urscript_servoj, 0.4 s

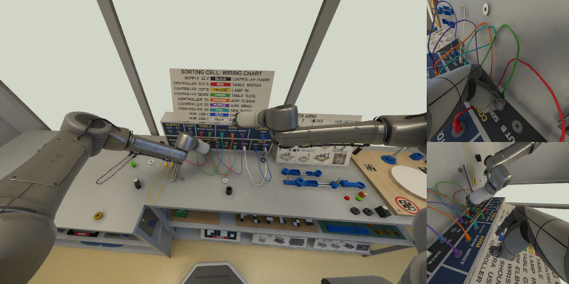R joints 73 69 -91 119 13 -24 17, 681 -153 1088, 76 -5 -64, 8 100 2, 16, tips 15 28 134, 16 74 136, 7 47 80, -11 43 71. L joints 77 35 -111 87 22 -25 0, 740 58 865, 75 20 -63, 12 90 43, 0, tips 17 -39 135, 17 -61 136, 7 -49 67, -11 -47 60. Torso joints 796. Base. Camera 139 -4 1499, 72 -2 -70, -3 -100 0
servoj([1.2735, 1.2094, -1.5805, 2.0796, 0.2285, -0.4217, 0.2982]) # right
rq_move(215) # right
set_thumb([0.015, 0.028, 0.134]) # right
set_index([0.016, 0.074, 0.136]) # right
set_middle([0.007, 0.047, 0.080]) # right
set_ring([-0.011, 0.043, 0.071]) # right
servoj([1.3369, 0.6187, -1.9439, 1.5128, 0.3896, -0.4357, -0.0063]) # left
rq_move(255) # left
set_thumb([0.017, -0.039, 0.135]) # left
set_index([0.017, -0.061, 0.136]) # left
set_middle([0.007, -0.049, 0.067]) # left
set_ring([-0.011, -0.047, 0.060]) # left
set_torso([0.796])
set_base([0.000, 0.000, 0.0000])

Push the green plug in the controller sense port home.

servoj([1.2744, 1.2065, -1.5814, 2.0748, 0.2307, -0.4193, 0.2973]) # right
rq_move(214) # right
set_index([0.016, 0.073, 0.136]) # right
set_middle([0.006, 0.047, 0.080]) # right
set_ring([-0.011, 0.043, 0.072]) # right
servoj([1.3474, 0.6046, -1.9555, 1.4693, 0.4243, -0.3923, -0.0223]) # left
set_thumb([0.019, -0.060, 0.127]) # left
set_index([0.021, -0.041, 0.128]) # left
